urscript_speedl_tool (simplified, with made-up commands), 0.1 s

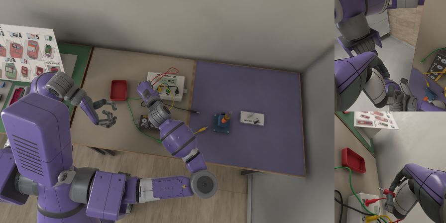R -77 930 437, 16 78 61, -73 -33 61, 0, tips 19 35 106, 19 55 108, 7 45 63, -10 43 56. L -183 809 273, 94 32 14, 0 -38 92, 10, tips 18 -29 107, 18 -65 108, 7 -43 74, -10 -40 66. Base. Camera 1068, 1 94 33, 100 -1 0

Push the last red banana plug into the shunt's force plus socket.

right: speedl(in_tool([0.026, -0.156, -0.025, -0.16, -0.37, -0.52]), a=5)
right: rq_move(254)
right: set_thumb([0.000, -0.015, 0.010])
right: set_index([-0.004, 0.010, 0.010])
right: set_middle([0.000, 0.000, 0.000])
right: set_ring([0.000, 0.000, 0.000])
left: speedl(in_tool([0.000, 0.000, 0.000, 0.00, 0.00, 0.00]), a=5)
left: rq_move(227)
left: set_thumb([0.000, 0.000, 0.000])
left: set_index([0.000, 0.000, 0.000])
left: set_middle([0.000, 0.000, 0.000])
left: set_ring([0.000, 0.000, 0.000])
set_base([0.000, 0.000, 0.00])
